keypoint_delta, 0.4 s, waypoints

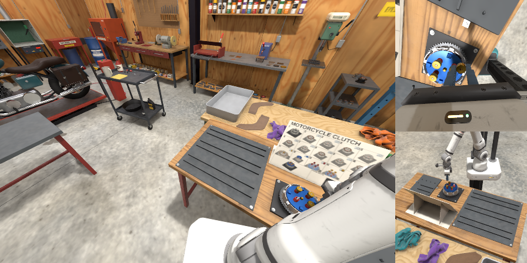R 521 601 189, 1 100 -1, -9 -1 -100, 23. Base. Camera 1584, 0 68 74, 100 0 0

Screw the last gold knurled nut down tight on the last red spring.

R449502549487500476510500524 B501500500
